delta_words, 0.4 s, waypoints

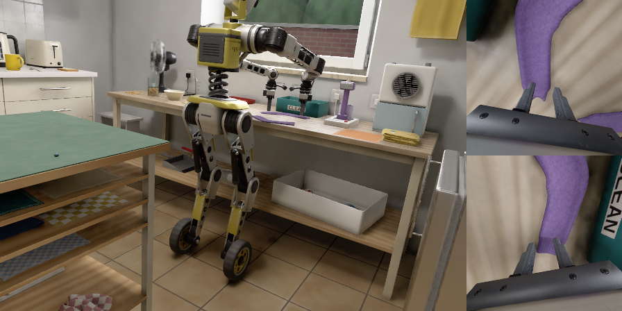R 440 304 2087, 2 100 7, 32 -7 95, 36. L 245 304 2150, 1 100 8, -8 8 -99, 36. Base. Camera 1121, 2 28 96, 100 -8 0

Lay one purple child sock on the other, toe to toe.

R left 1 down 26 L down 28
